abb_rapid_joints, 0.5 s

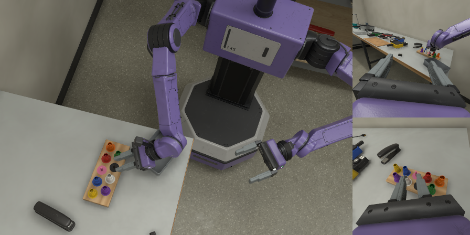R joints 121 5 28 76 -73 -85 -35, 677 -273 100, 46 -72 -52, -83 -55 2, 29. L joints 106 71 61 124 113 -14 -22, 550 125 176, 68 -73 -7, -73 -68 -5, 94. Torso joints 645. Camera 1102 -16 1530, -42 -9 -90, -35 93 7
T_ROB_R: MoveAbsJ [121.0,5.5,27.6,76.4,-73.1,-84.9,-34.9], vmax, fine, tool0;
T_ROB_R: g_MoveTo 28.7;
T_ROB_L: MoveAbsJ [105.6,71.5,60.6,124.0,112.6,-13.5,-21.8], vmax, fine, tool0;
T_ROB_L: g_MoveTo 94.0;
Set_torso [645.1];

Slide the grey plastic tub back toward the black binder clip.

T_ROB_R: MoveAbsJ [140.3,34.9,33.3,117.9,-87.9,-62.8,-63.6], vmax, fine, tool0;
T_ROB_R: g_MoveTo 17.7;
T_ROB_L: MoveAbsJ [105.4,71.5,60.8,123.8,112.2,-13.5,-21.4], vmax, fine, tool0;
